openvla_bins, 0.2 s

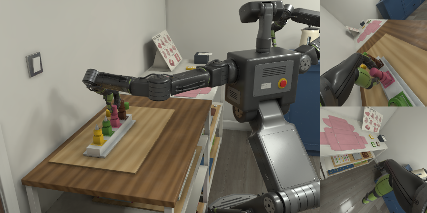R 625 -353 1930, 3 93 36, -34 -33 88, 96, tips 15 -12 123, 21 106 124, 4 106 125, -13 107 122, -28 104 102. L -216 8 1557, 5 88 48, -40 46 -80, 23, tips 15 -27 124, 24 -65 125, 6 -64 125, -10 -43 56, -22 -41 51. Base. Camera 707, -3 -93 -36

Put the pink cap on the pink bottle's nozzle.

128 128 128 128 128 128 255 128 128 128 128 128 128 128 128 128 128 128 128 128 128 128 128 125 127 128 128 128 21 128 128 128 128 128 128 128 128 128 128 128 128 128 128 128 128 128 128
